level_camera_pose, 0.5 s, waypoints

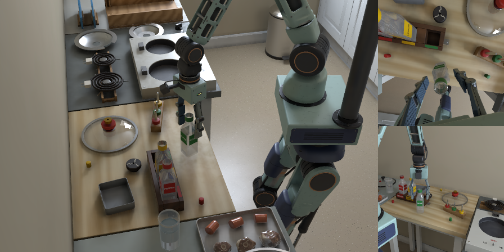R -1 995 1204, 0 100 -1, -60 1 80, 76. Base. Camera 1972, 0 64 77, 100 0 0
R500749551500600499440501580076 B500500500

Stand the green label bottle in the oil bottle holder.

R500758551500600499440500580076
